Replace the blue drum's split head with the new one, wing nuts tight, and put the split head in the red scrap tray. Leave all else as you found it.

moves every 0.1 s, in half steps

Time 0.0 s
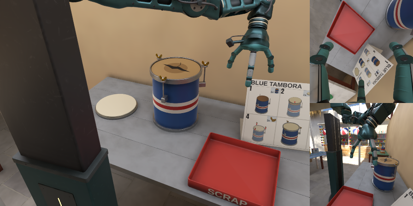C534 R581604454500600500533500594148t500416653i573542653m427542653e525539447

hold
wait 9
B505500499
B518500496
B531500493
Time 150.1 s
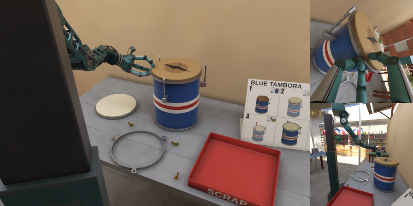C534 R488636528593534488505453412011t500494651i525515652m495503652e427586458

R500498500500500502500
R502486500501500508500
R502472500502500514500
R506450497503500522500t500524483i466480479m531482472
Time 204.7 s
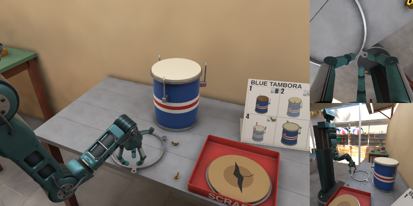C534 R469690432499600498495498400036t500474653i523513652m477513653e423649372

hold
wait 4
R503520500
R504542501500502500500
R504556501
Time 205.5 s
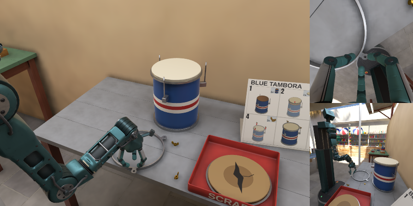C534 R470693432499600498495498400036t500474653i523513652m477513653e422649371

R504554501
R503540500
R500522500
R500510500500500497500
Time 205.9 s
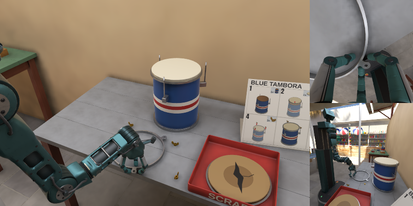C534 R471703433499600498494498400036t500474652i523513652m477513653e422649371

R499504499
hold
Rt500502500i498499500m503499500
Rt500504500i496498500m504497500
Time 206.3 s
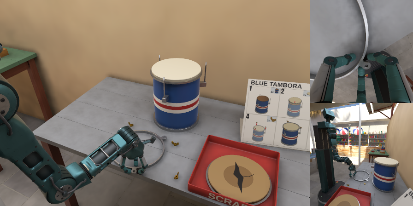C534 R471703433501600499494499400034t500475652i522513652m478513653e422649371

Rt500504500
Rt500504500i496498500m501500500
Rt500504500i496498500
Rt500504500i496498500
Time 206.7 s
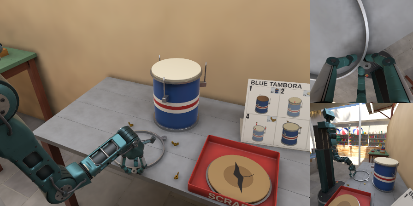C534 R471703433501600499494499400026t500480652i518510652m480512653e422649371

Rt500504500i496498500
Rt500504500i496498500
Rt500504500i496498500
Rt500504500i496497500
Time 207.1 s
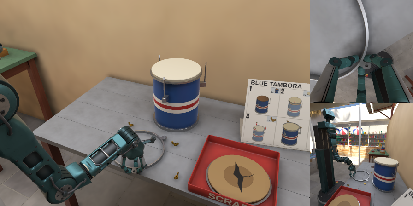C534 R471703433501600498494498400021t500484652i514508653m479512653e422649371

Rt500504501i499500500
Rt500504501
Rt500505500
Rt500506500
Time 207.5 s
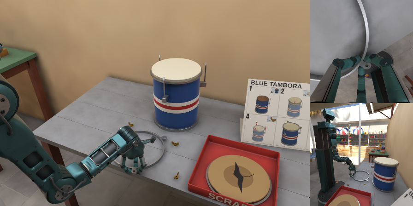C534 R471703433501600499494499400018t500488653i514508653m479512653e422649371

Rt500504500
Rt500513492i483490490m518490491
Rt500524483i468481475m533481478
R497504497499500501500t500532473i460477460m540477465
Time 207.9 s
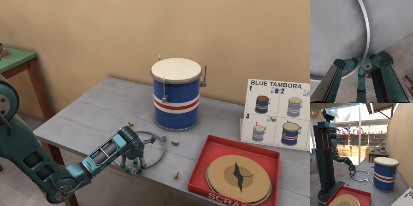C534 R471703433501600498494498400010t500493651i512507652m484509651e422649371

R499502499t500530476m537478468
Ri461477463
Rt500528478
hold
hold
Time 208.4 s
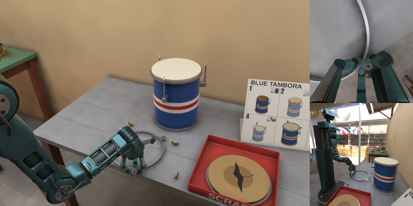C534 R471704433500600498494498400009t500494650i512507651m484509651e422649371

R499492499507500501500
R499484496514500500500
R500472494524500499500
R499466493533498499500
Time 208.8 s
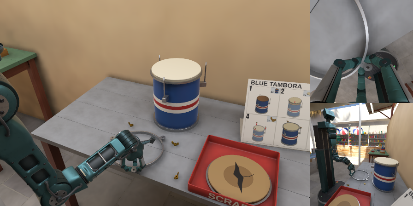C534 R470700432501599511494511401008t500494650i511506651m485509650e419650367

R500464494535498499500
R500464497535500499500m534481470
R500466500534500498500i466479467m529484476
R500466503534500498500t501534474i474483475m519489485
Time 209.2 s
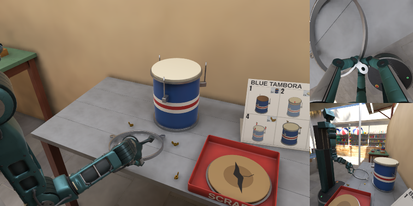C534 R470693432502593536495536407000t500489653i503502646m496503645e413651361

R501454504531500498500t501535474i475483477m518489486
R503440503525500497500t501536473i476482478m517489487
R501434501517500500500t501537471i477482478m516489487
R499436499t500537472i472484473m523487478
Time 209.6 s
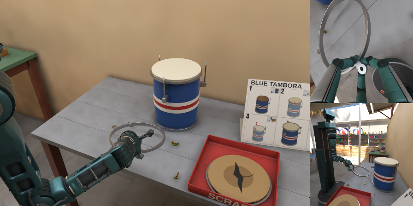C534 R470681433503587548495548413000t500487653i503502645m496502644e410651360

R499450499506500500500
R500466500
hold
R500492500
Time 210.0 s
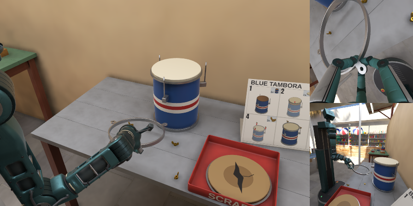C534 R470675433503587548495549413000t500487653i503502645m496502644e412651360

hold
hold
hold
hold
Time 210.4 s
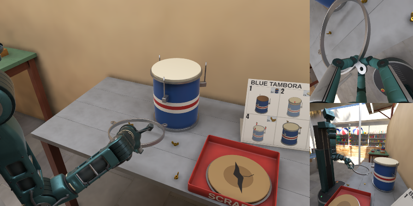C534 R470675433503587548495548413000t500487653i503502645m496502644e412651360

hold
B499500504
B495500514
B490500530
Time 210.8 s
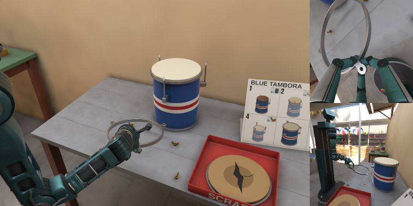C534 R468675434501588548497548413000t500487653i503502645m496502644e411651360

R496496498 B485499546
R494494497 B481499558
R496494498 B478499565
B477499570
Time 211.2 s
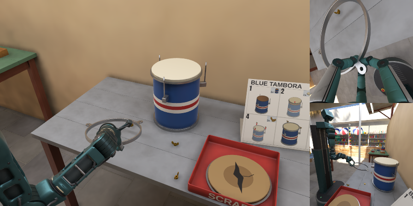C534 R447675437493587548512548413000t500487653i503502645m496502644e405651354

R500496500507500500500 B476498572
R500496500 B477498570
B479499562
B483499551
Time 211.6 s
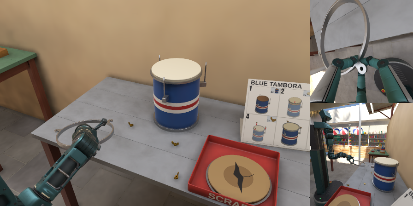C534 R423675435483587546529549418000t500487653i503502645m496502644e398651345

R502496499 B487499539
B492500525
R503498501 B498500511
R504498501 B508500512
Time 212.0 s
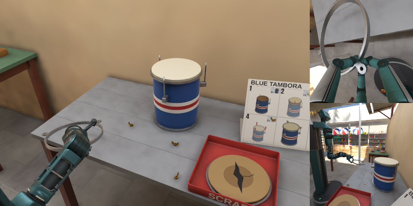C534 R416675434480587545535549420000t500487654i503502645m496503644e396651342

B521500527
R499498503 B533501546
R493500506 B542502559
B547503565
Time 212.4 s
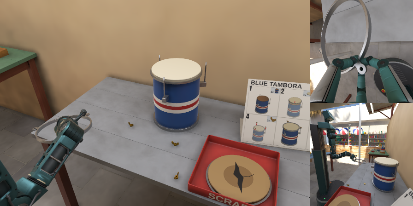C534 R399675451474587542545550426000t500487654i503502645m496503644e393651354

B547502563
B542502556
B532501544
B519501528
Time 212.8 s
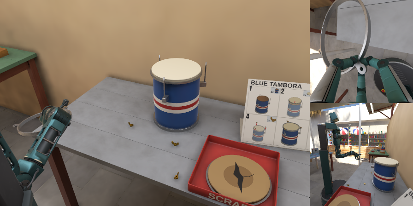C534 R379675466469587538555549433000t500487654i503502645m496503644e386651371

R504494494
R506492494
hold
hold
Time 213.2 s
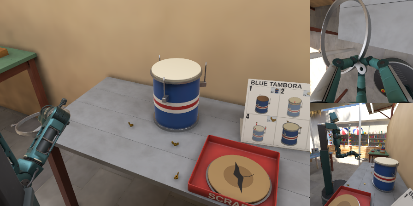C534 R377675466468587538557549434000t500487654i503502645m496503644e385651373

hold
hold
hold
hold
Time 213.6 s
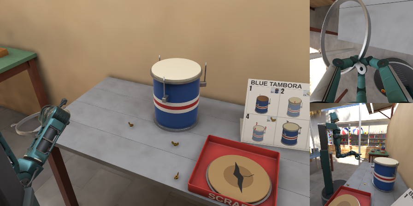C534 R377675467468587538556549434000t500487654i503502645m496503644e385651373

R514484508504502502500
R526472520506506502500
R542458532508510502500
R556448537508514502500
